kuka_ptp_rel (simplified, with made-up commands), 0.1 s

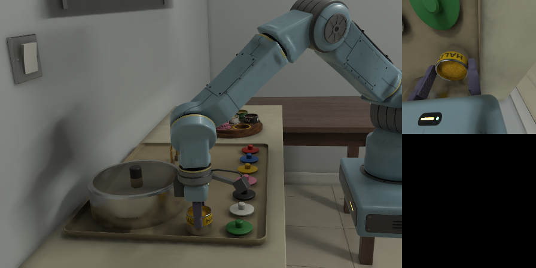R joints -47 49 -13 81 -3 60 8, 524 385 41, -1 1 -100, -11 99 1, 63. Torso joints 527. Base. Camera 369 1107 457, 18 -94 -30, -98 -18 -5

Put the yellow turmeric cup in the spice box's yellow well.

GRIP(23.1)
